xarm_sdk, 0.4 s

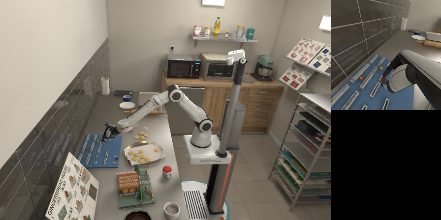R 822 -41 82, 53 7 -84, 14 -99 1, 2, tips 21 49 176, 23 81 178, 9 63 93, -14 59 83, -31 58 75. Base. Camera 558 1388 1100, -12 -88 -46, -99 11 6
arm.set_servo_cartesian([822.0, -41.3, 82.0, 179.3, -32.5, 8.3])
arm.set_gripper_position(12)
arm.move_thumb(21.4, 49.2, 176.4)
arm.move_index(23.0, 81.4, 178.2)
arm.move_middle(8.9, 63.4, 93.4)
arm.move_ring(-14.4, 59.0, 83.3)
arm.move_little(-30.8, 57.9, 75.2)
base.move(0.0, 0.0, 0.0)

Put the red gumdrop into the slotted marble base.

arm.set_servo_cartesian([747.0, 28.8, 92.9, 179.9, -31.9, 13.8])
arm.set_gripper_position(0)
arm.move_thumb(22.4, 57.0, 174.3)
arm.move_index(23.5, 74.9, 176.1)
arm.move_middle(9.0, 63.8, 89.5)
arm.move_ring(-14.1, 61.5, 79.9)
arm.move_little(-30.6, 58.9, 73.5)
base.move(0.0, 0.2, 0.0)
